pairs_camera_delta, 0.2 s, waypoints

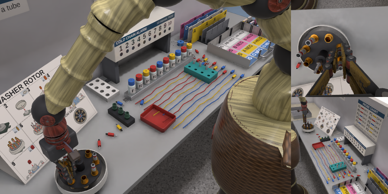R -241 241 868, 0 76 66, -68 48 -55, 9. Base. Camera 871, 0 -76 -65

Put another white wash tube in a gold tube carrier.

position x=+0 y=+0 z=+0 grip=+15 | base forward=+0 left=+0 turn_left=+0.0
